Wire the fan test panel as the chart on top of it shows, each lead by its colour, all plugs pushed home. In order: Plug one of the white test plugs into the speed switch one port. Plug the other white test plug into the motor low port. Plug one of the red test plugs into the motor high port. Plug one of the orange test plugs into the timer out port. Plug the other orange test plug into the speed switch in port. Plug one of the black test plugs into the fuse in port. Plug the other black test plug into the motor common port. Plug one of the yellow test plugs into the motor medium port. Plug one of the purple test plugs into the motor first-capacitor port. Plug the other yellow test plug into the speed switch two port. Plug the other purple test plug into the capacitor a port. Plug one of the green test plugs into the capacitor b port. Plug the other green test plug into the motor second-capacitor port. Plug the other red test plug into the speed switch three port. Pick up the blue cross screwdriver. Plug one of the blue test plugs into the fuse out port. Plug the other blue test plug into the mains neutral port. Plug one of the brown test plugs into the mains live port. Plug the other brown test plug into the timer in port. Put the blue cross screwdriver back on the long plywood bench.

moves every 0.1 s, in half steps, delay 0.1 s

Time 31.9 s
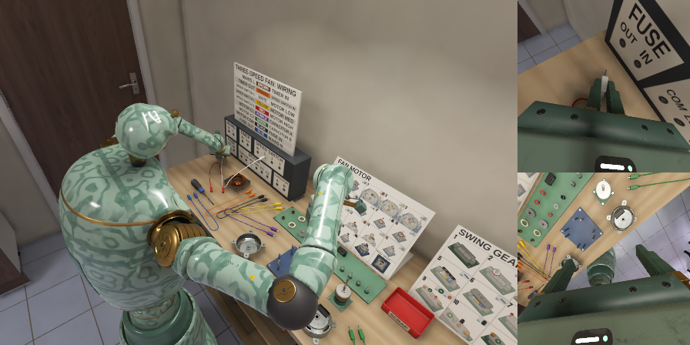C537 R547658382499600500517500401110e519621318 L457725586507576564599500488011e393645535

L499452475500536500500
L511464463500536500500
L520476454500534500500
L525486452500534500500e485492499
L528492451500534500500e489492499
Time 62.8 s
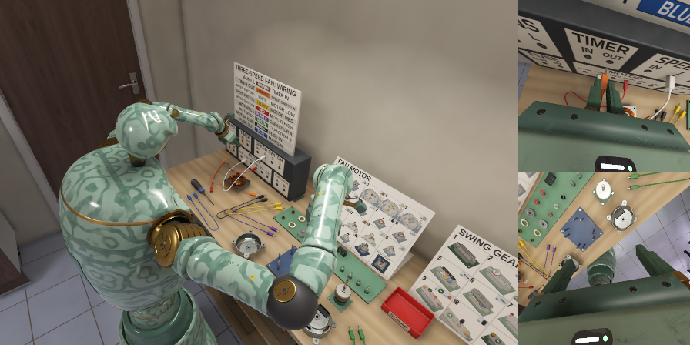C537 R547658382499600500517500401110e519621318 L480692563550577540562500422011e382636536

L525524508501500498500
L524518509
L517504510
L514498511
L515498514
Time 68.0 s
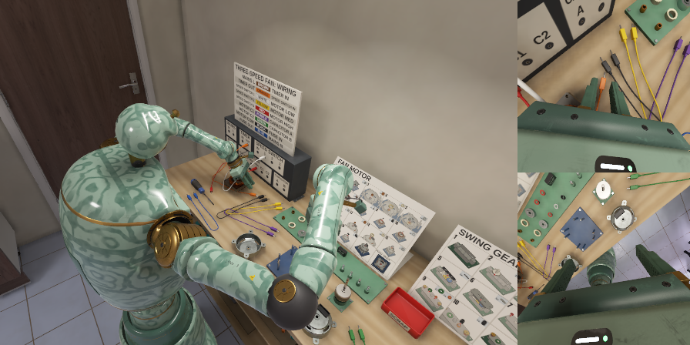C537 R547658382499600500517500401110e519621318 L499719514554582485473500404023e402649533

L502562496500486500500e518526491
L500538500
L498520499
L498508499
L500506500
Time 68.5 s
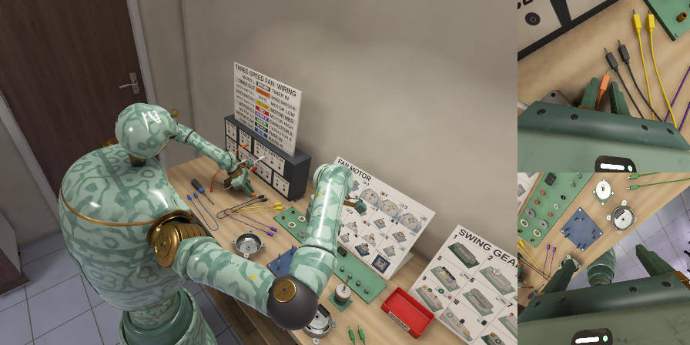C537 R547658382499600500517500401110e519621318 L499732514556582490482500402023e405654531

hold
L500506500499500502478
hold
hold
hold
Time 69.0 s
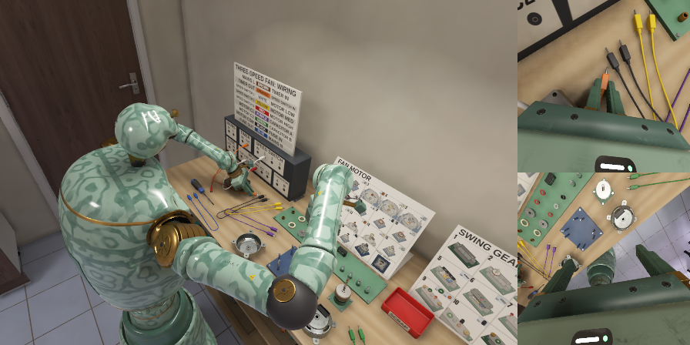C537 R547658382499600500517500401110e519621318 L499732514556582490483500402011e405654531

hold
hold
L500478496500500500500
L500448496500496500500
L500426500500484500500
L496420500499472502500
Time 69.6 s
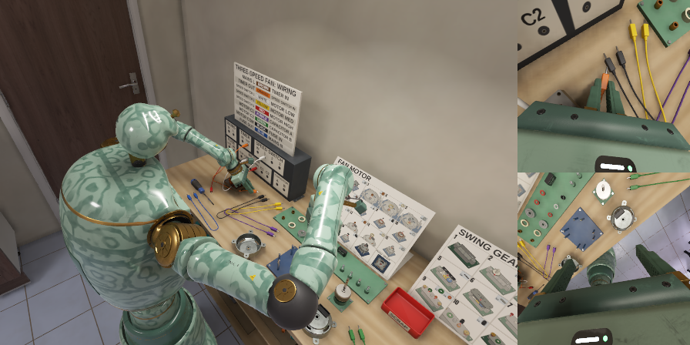C537 R547658382499600500517500401110e519621318 L500724514556582492486500401011e404652532

L496420505499466502500
L495422506500464500500
L492422512500464500500e497452501
Re502504501 L489424519499466502500
L481434531499466502500
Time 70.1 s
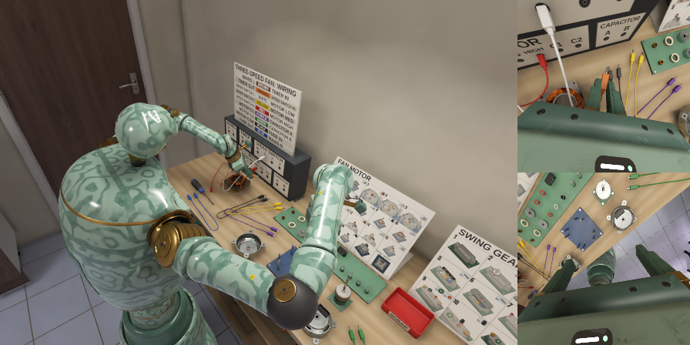C537 R547658382499600500517500401110e519621318 L498703516556582510518500402011e402640534

L475446543502464501500
L467462555502464501500
L463478564500464500500
L467490568500466500500
L477502571499468502500
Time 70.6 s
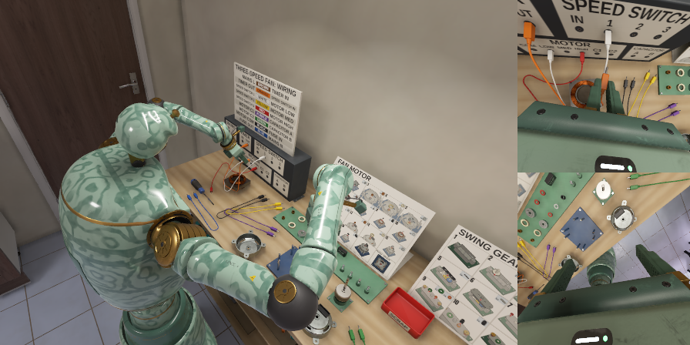C537 R547658382499600500517500401110e519621318 L490692530549582528550500413011e396633534

L500516564499476502500
L521526554502486501500
L527518537e531506495
L523504522
L514498511501500498500
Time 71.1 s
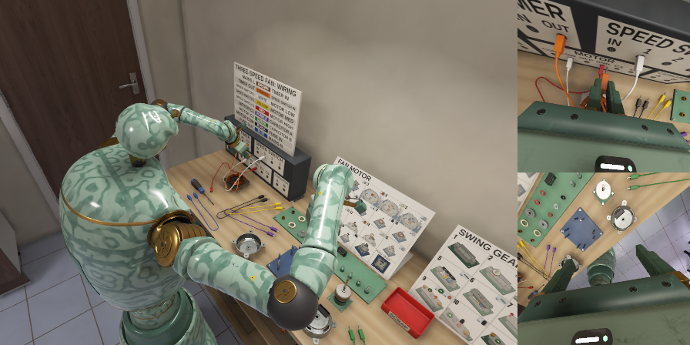C537 R547658382499600500517500401110e519622318 L493697544543583535562500422011e398635534

L506498505
L504498502
hold
hold
hold
L508496506
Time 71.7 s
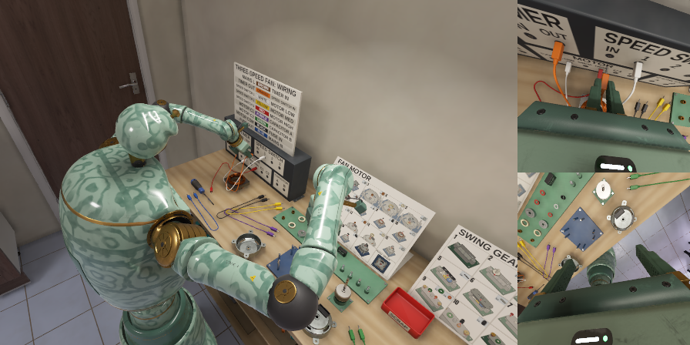C537 R547658382499600500517500401110e519622318 L494696545544583535563500422011e400635534

L518494513
L520494514
L516496512
L516496512
L514496511
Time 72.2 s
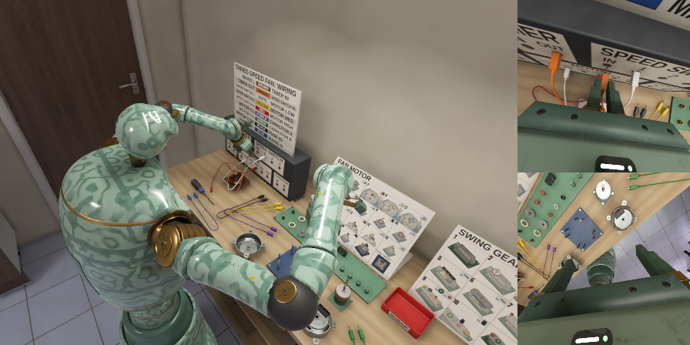C537 R547658382499600500517500401110e519622318 L498696548544583535562500422011e403635533

L514498509
hold
hold
L509500509
L515502514
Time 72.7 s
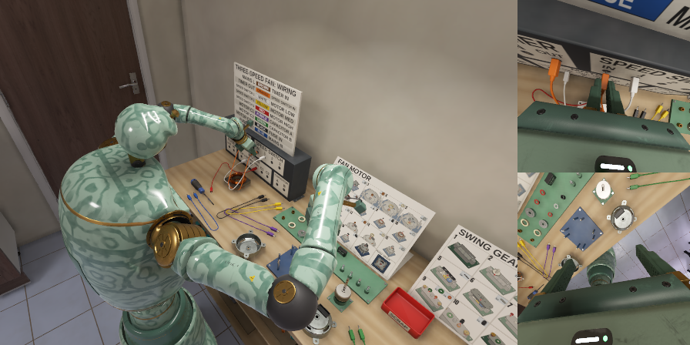C537 R546658382499600500517500401110e519622318 L500696550543583535563500422011e405635532

L517504515
L516504512
hold
hold
L507502508
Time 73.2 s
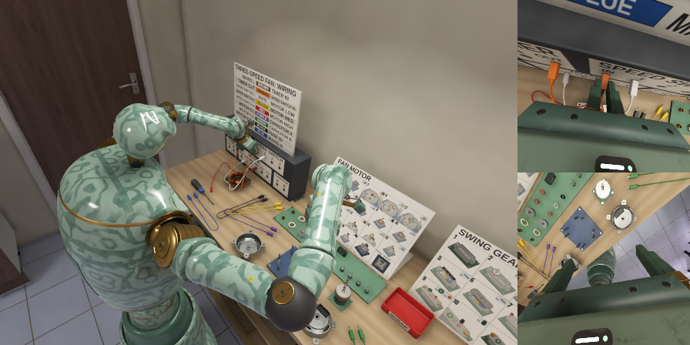C537 R546657382500600500517501402110e519622318 L501696551543583535563500422011e407636532

L501500503
L500500500
hold
L502498501
hold
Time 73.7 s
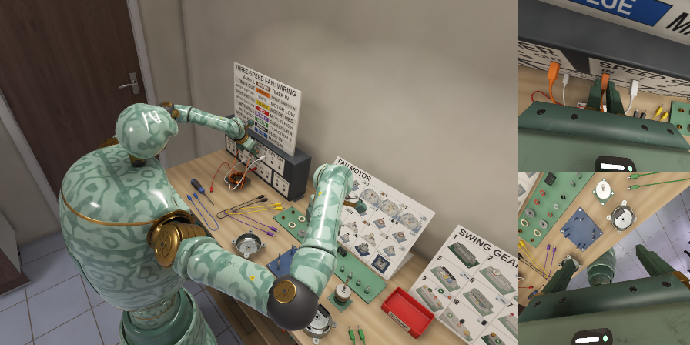C537 R547658382499600500517500401110e519622318 L501696551543583535563500422011e406636532

L502500501500500500511
hold
L496496498
L482478487
L468458474501502498485
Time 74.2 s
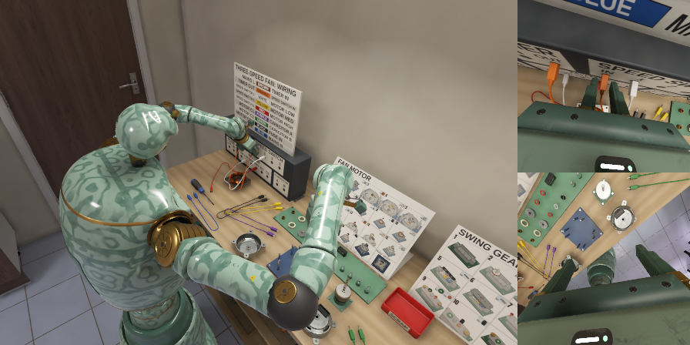C537 R547658382499600500517500401110e519622318 L501696550543583535563500422022e406636532

L453456455501504498500e449468509
L448466437501508498500
L475490419503510499500
L510512405504512497500
L533530403502514496500
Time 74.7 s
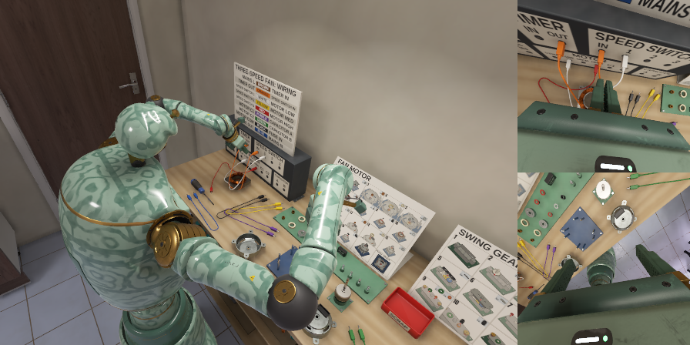C537 R546658382499600500517500401110e519621318 L491687537547581534559500419004e396630534

L539540410502514496500
L535552417502514496500
L533564423502514496500e554534484
L531572431502514496500e553542481
L531576440501512494500e547550480
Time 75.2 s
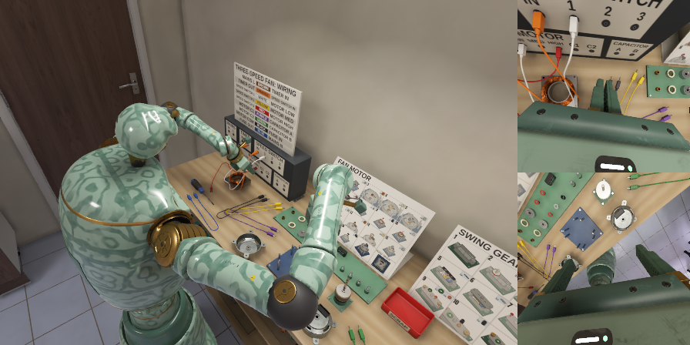C537 R547658382499600500517500401110e519621318 L501700513554579530548501412004e411636530

L536574457501510494500
L540562477502510496519
L534542494
L524524505
L514512509
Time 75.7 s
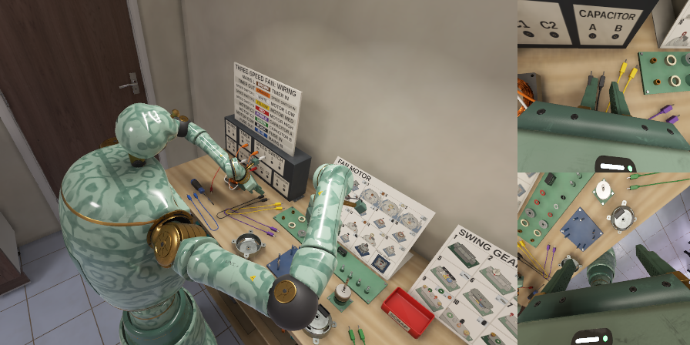C537 R547658382499600500517500401110e519621318 L511717503559577526540501408023e422648525

L506504505
hold
L500500500
hold
hold
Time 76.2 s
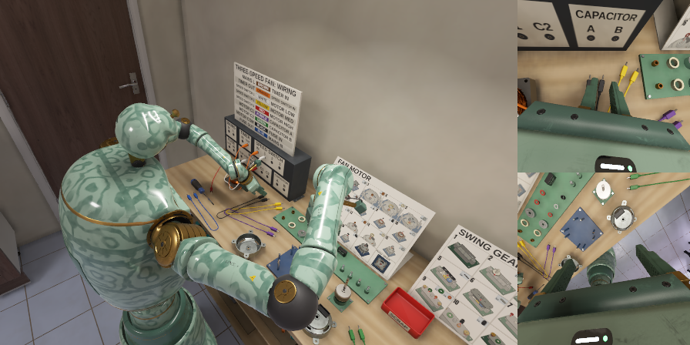C537 R547658382499600500517500401110e519621318 L513719504559577526540500408023e423650524

L500534500500502500500
L503566499
L503562499
L503538499e506520492
L500520500
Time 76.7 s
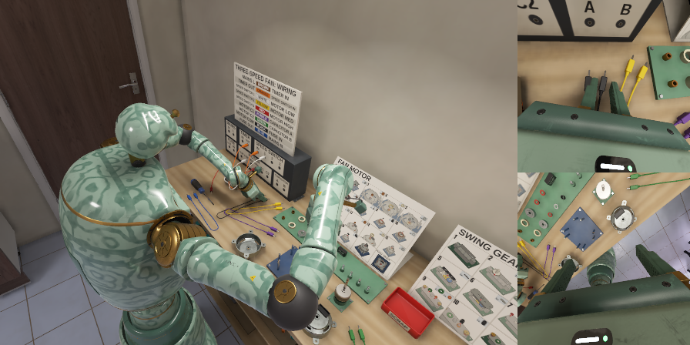C537 R547658382499600500517500401110e519621318 L514729504559577525539500408023e424656522

L500506500
hold
hold
L500506500498500499478
hold
hold
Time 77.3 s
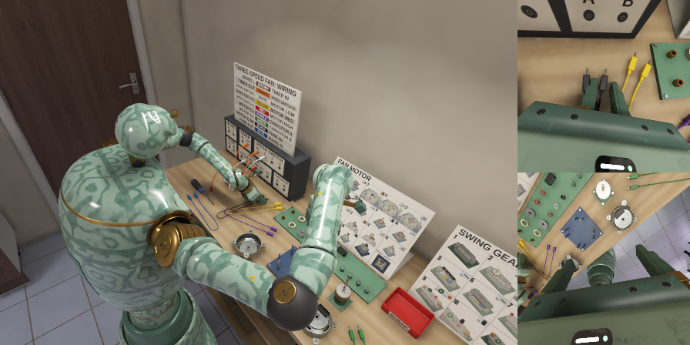C537 R547658382499600500517500401110e519622318 L514731504559576526539501408019e425657522

hold
L499500497
L497478496
L495446496
L485418490500498500500e490448515
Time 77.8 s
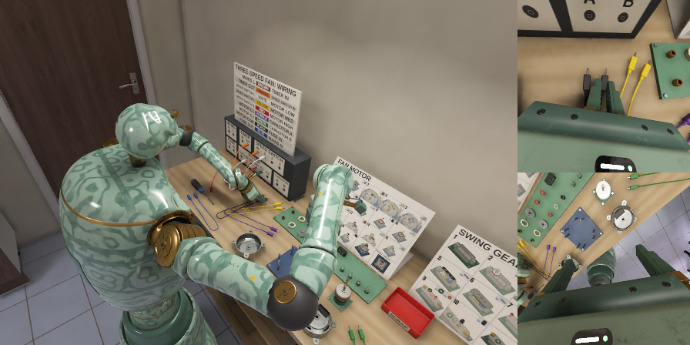C537 R547658382499600500517500401110e519622318 L514730504559576525539500408011e424657522

L470408483500496500500e485440517
L459406478503494499500e478442518
L453408477503494499500e481444513
L450410474501494498500e480442510
L449412473500492500500
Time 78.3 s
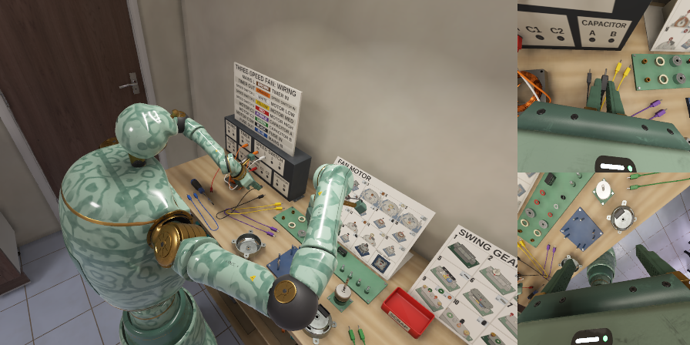C537 R547658382499600500517500401110e519621318 L506706499560575528542500409011e419642527

L450410474502492501500
L454408476503494499500
L459406478501492498500
L466402484501492498500
L473398487503492499500
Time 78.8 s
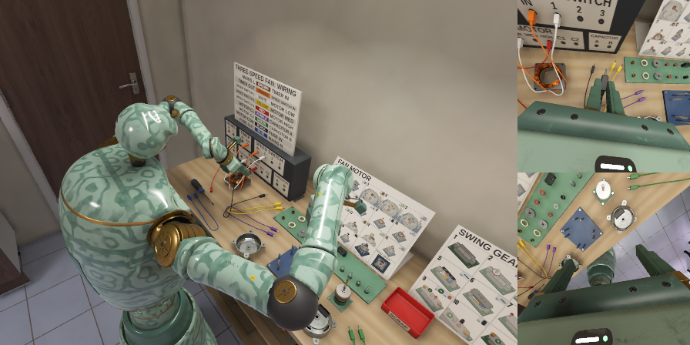C537 R547658382499600500517500401110e519621318 L493681493559574532548500412011e413625528

L480396490503494499500
L487394494501494498500
L488394497501492498500
L490394497501492498500
L491394496503492499500
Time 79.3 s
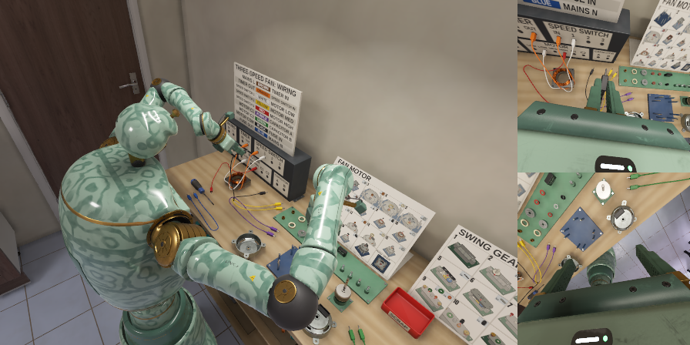C537 R547658382499600500517500401110e519621318 L488653491559572536553500415011e407606523

L491394496503494499500
L491394496503494499500
L489394495501492498500
L489394495501492498500
L491396496501494498500
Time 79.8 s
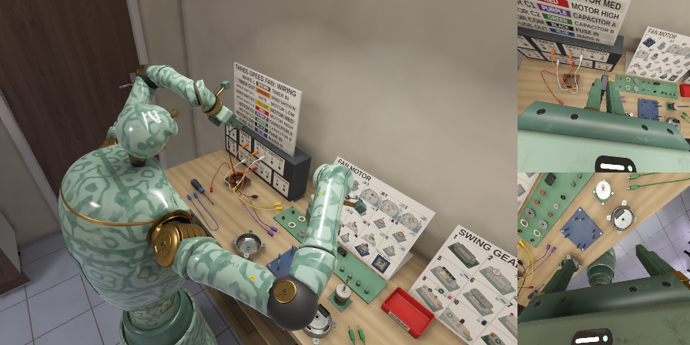C537 R547658382499600500517500401110e519621318 L486624490557571541559500419011e401591515

L490400497502494496500
L492416498
L495436497
L498466499
hold
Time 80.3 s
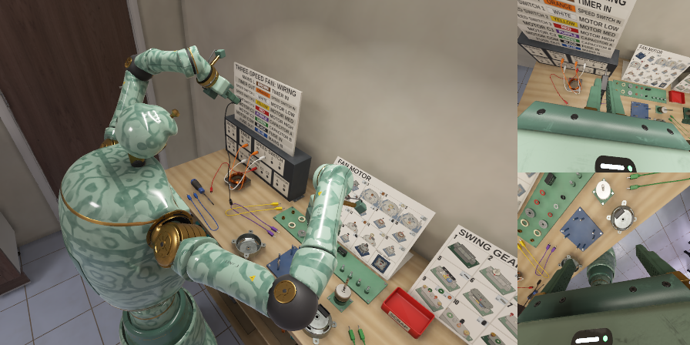C537 R547658382499600500517500401110e519621318 L483599489556570544562500421011e397581506

L499500502
hold
hold
hold
hold
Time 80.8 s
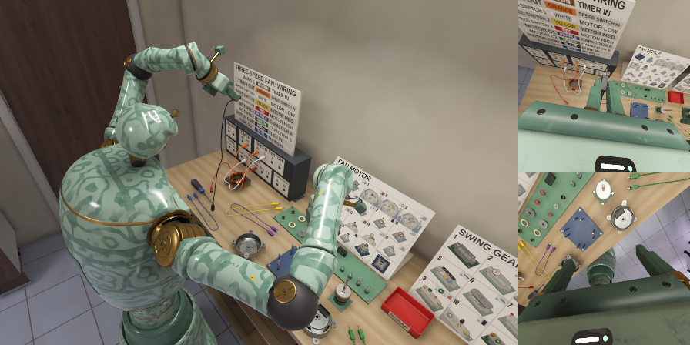C537 R547658382499600500517500401110e519621318 L483598489556570544562500421011e397581506

hold
L498500504
L497504525
L495512551
L490532571
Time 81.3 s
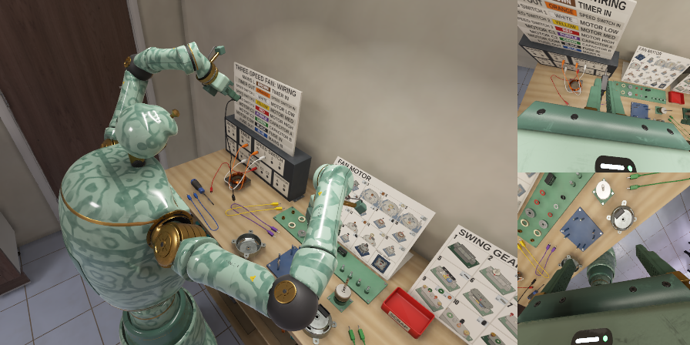C537 R547658382499600500517500401110e519621318 L483599491556570544562500422011e397582507

L486556575499498502500
L477578562
L468590544499500502500
L456588541
L449584546499500502500
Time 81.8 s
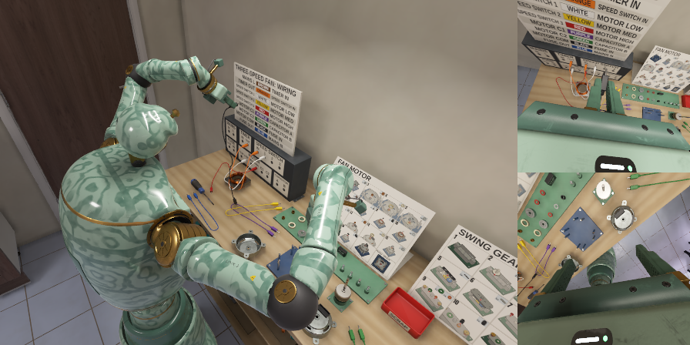C537 R547658382499600500517500401110e519621318 L478616508556570544562500422011e389595521

L444582551498500504500
L444580553
L446578552
L446576552499498502500
L445578554496498503500
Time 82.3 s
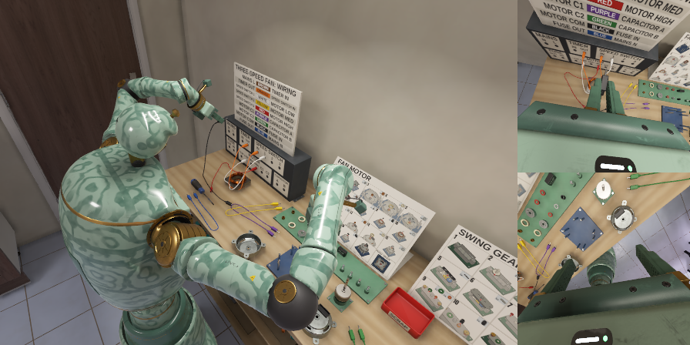C537 R547658382499600500517501401110e519621318 L464639522555572543562500422011e371614530

L447580554
L449580555499500502500
L451578556
L451578556499500502500
L453580557
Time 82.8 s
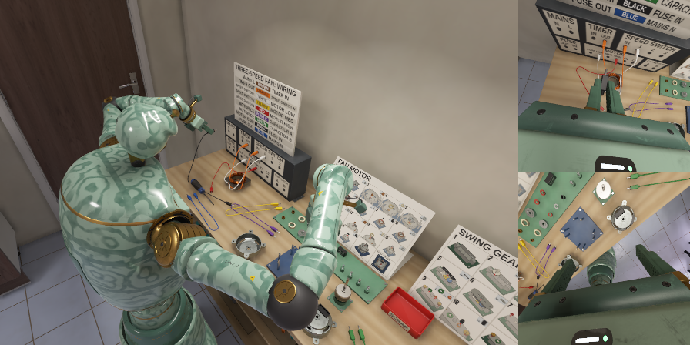C537 R547658382499600500517500401110e519621318 L451659536553573542562500422011e351633529

L454580558499500502500
L456580559
L466582561
L478582565499498502500
L496582569
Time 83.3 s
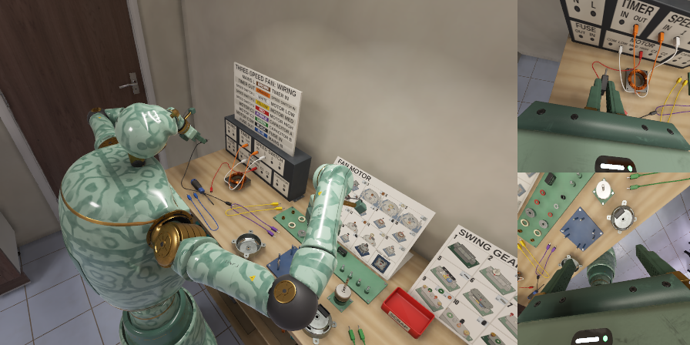C537 R547658382499600500517500401110e519621318 L438684553552574542562500422011e338641522

L514580569497500501500
L531574568
L548568567
L559564566e589500541
L565560564499498502500
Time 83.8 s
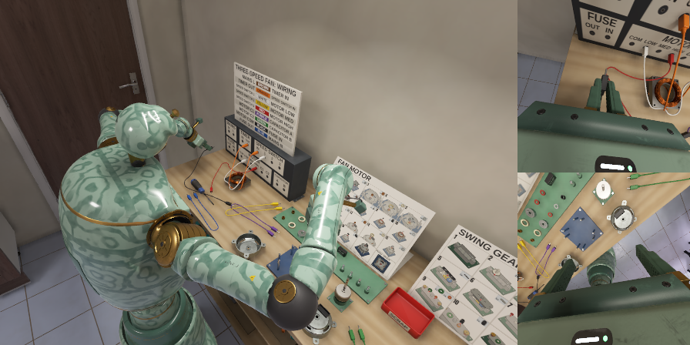C537 R547658382499600500517500401110e519621318 L443706572551576540562500422011e349643528

L564546560
L561536549
L546518533
L531502519
L520494510
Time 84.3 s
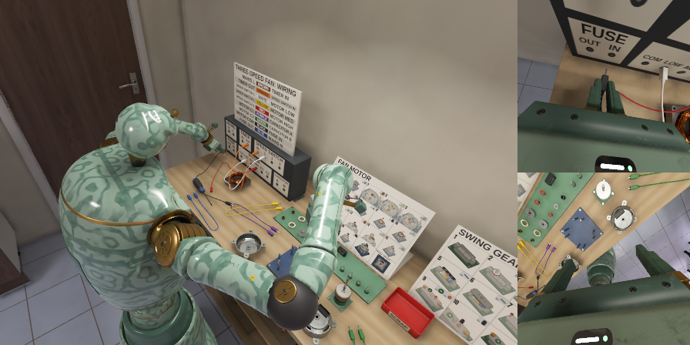C537 R547658382499600500517500401110e519621318 L457718587550577540562500422011e372645535

L513496506
hold
hold
hold
hold
L512512503
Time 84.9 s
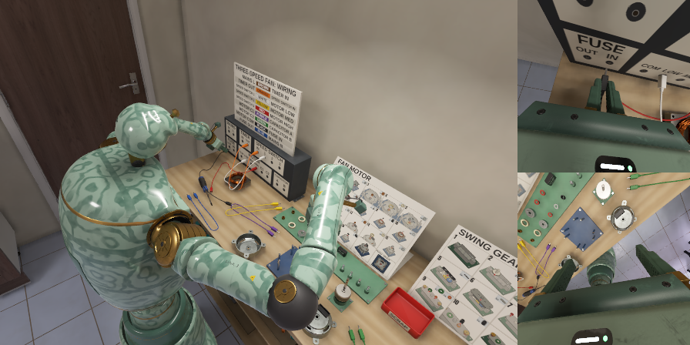C537 R547658382499600500517500401110e519621318 L460718589550577540563500422011e375645535

L524524509
L525518512
L519504511
L514498511
L515498514e526498501
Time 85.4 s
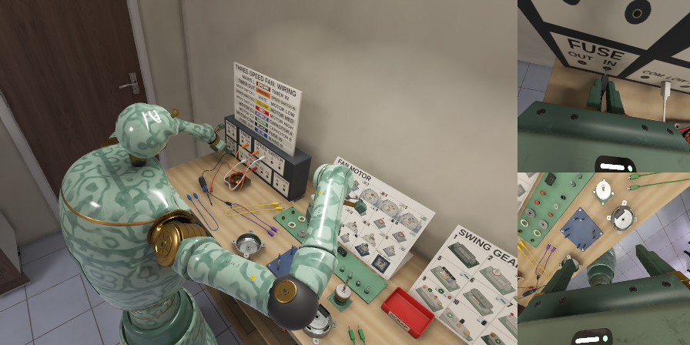C537 R547658382499600500517500401110e519621318 L465721591550577540563500422011e381647536

L513500511
hold
hold
hold
L511502510500500500500
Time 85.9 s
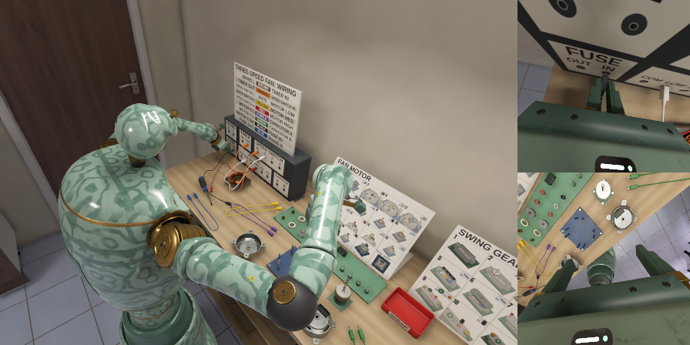C537 R546658382499600500517500401110e519622318 L466721592550577540562500422011e384647536

L516502512
L517504515500500500500
L514506511
L514506513
L512506512
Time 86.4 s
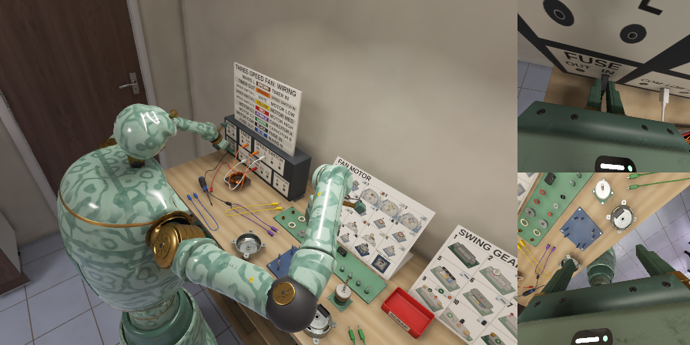C537 R546658382500600501517501402110e519622318 L467721593549578539562500422011e387648536

L505504507
L501502503
L502500501
L502500501
hold
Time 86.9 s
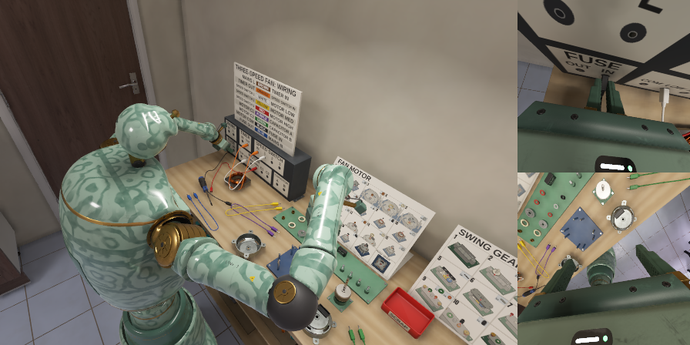C537 R547658382499600500517500401110e519622318 L467721593549578539562500422011e385647536

hold
L502500501500500500511
L498494499
L486474489
L469448476500502500485
L459426469500510500500
L457412464500520500500
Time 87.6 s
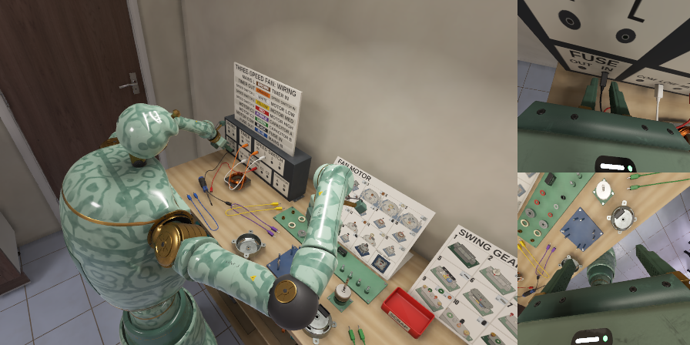C537 R547658383499600500517500401110e519622318 L465717591549578539562500422022e379644536

L464412450500530500500e420470486
L473424432500536500500
L486454409500536500500
L501486392498536499500
L511506385498538499500
